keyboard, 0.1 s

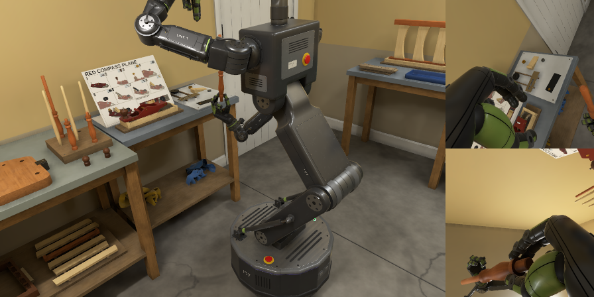R -48 551 1552, 5 -100 -5, -97 -6 25, 16, tips 14 26 124, 23 57 125, 5 57 125, -10 43 56, -22 41 51. L -122 183 1515, 0 100 -1, 7 -1 -100, 40, tips 15 -19 124, 24 -74 125, 6 -74 125, -10 -40 66, -21 -39 59. Base. Camera 1443, -3 48 88, 100 7 0

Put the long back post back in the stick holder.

R> a18 r8 s8 q1 x15
